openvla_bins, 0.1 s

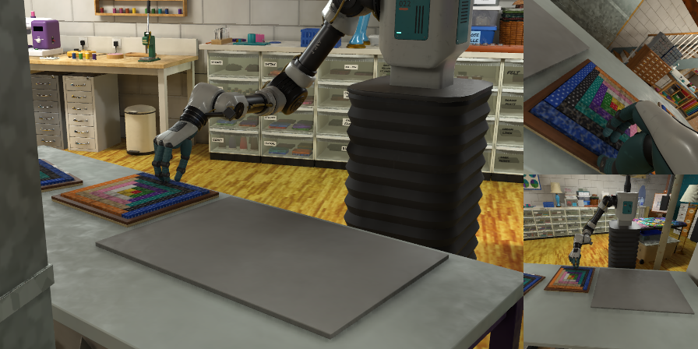R -220 4 1622, -14 98 13, -64 2 -77, 26, tips 14 26 125, 24 67 125, 6 68 126, -10 42 57, -22 41 52. Base. Camera 1316, 0 -96 -27

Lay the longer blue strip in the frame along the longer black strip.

128 123 127 128 128 128 76 128 127 128 128 128 128 128 128 128 128 128 128 128 128 128 128 128 128
